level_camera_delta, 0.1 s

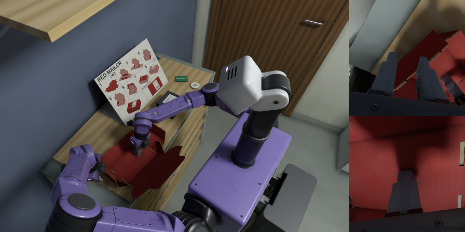R -161 1040 617, -19 96 -22, 58 30 76, 0. L -286 924 447, 3 98 18, 3 -18 98, 31. Base. Camera 1927, 2 77 64, 100 -2 0

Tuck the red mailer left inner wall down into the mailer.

R501514498500500499500 L514480515496447498540 B500500500
